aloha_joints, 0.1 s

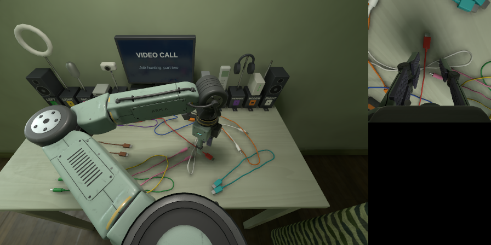R joints -57 92 81 137 -98 -94 43, 546 -70 73, 0 -2 -100, -84 55 -1, 38. Torso joints 607. Base. Head 0 50. Camera 233 0 573, 65 0 -76, 0 -100 0
[-0.993, 1.605, 1.411, 2.386, -1.715, -1.636, 0.745, 0.32, 0.607, 0.000, 0.000, 0.000, 0.002, 0.868]

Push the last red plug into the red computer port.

[-0.910, 1.607, 1.416, 2.408, -1.716, -1.622, 0.728, 0.32, 0.608, 0.000, 0.000, 0.000, 0.002, 0.867]
